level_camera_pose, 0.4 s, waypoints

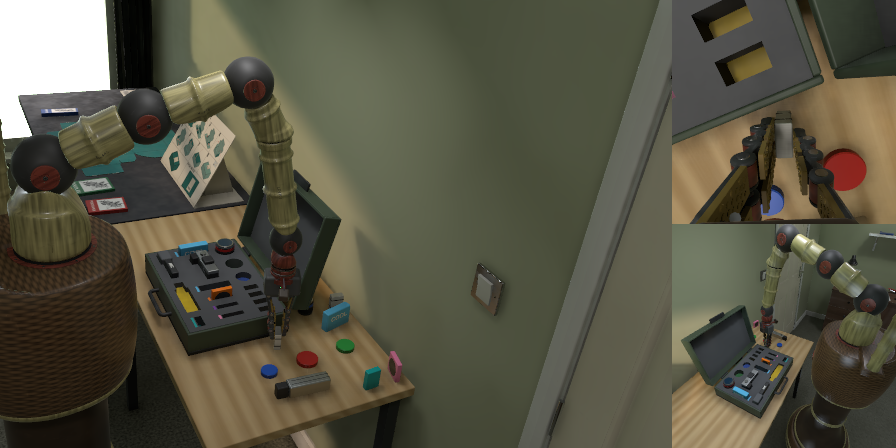R -36 1151 1488, -1 100 0, 99 1 14, 17. Base. Camera 1209, 5 48 87, 99 -10 0
R491788622499600500599501514017 B500500500

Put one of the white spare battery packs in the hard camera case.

R489768626500600500599500486010
